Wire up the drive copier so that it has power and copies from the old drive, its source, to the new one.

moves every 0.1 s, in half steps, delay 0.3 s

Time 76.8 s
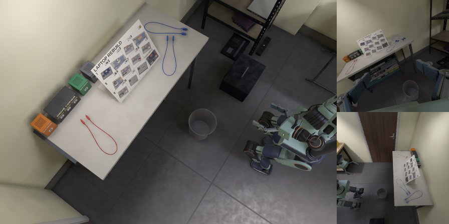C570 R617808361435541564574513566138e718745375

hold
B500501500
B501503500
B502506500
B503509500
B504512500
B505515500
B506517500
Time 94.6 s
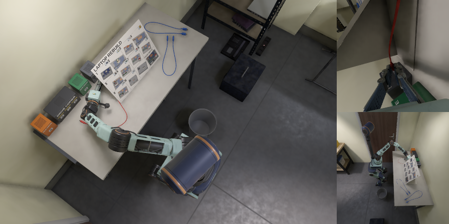C570 R390860434506533594479593469010e441787321

R491500506
R491500506
R491500506
R494500503
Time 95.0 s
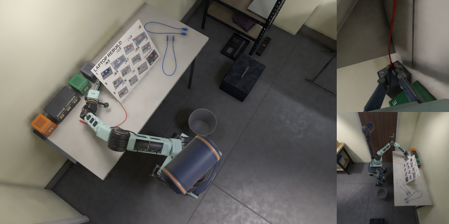C570 R388861435506533594479593469010e440789322

hold
hold
R493500505
R487498508
R483496509
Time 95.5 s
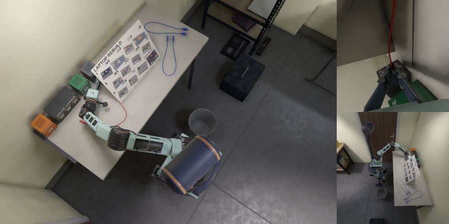C570 R387861436506533594479593469010e440790323

R482496511
R480494514
R478494514
R479492516
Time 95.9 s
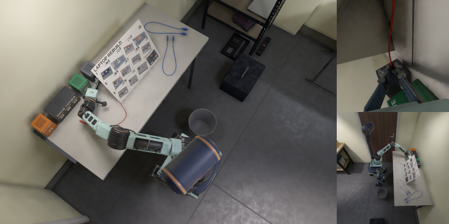C570 R386861437507533594479593469010e439791325

hold
R478492514
hold
hold
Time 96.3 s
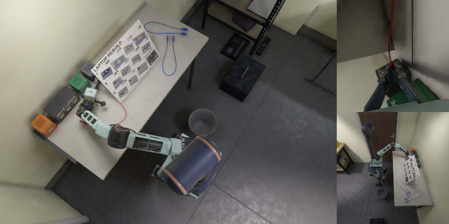C570 R385861437509534594479592468010e439792327

R477492516
R475492517
R475492517
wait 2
R484494511
R492496503
R498496500
R502498498
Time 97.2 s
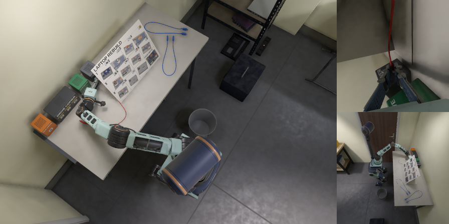C570 R385861437509534593479592468010e439792327

R502498498
hold
hold
R500496498
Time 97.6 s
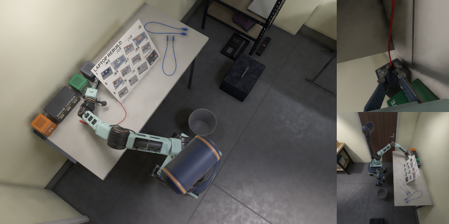C570 R385861437506533594479593469010e439791325

R498498498500500500513
hold
hold
hold
R500500498
